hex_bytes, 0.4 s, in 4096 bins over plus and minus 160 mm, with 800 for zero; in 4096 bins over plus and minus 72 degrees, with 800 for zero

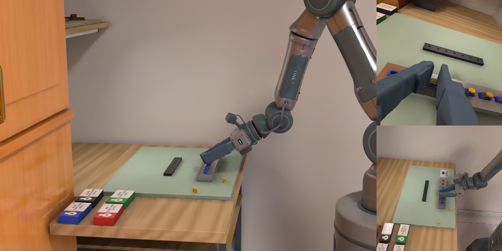R 46 479 1806, -85 51 12, 16 3 99, 12. Base. Camera 536, 0 21 98, 100 1 0

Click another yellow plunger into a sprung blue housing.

800800800800800800B49800800800
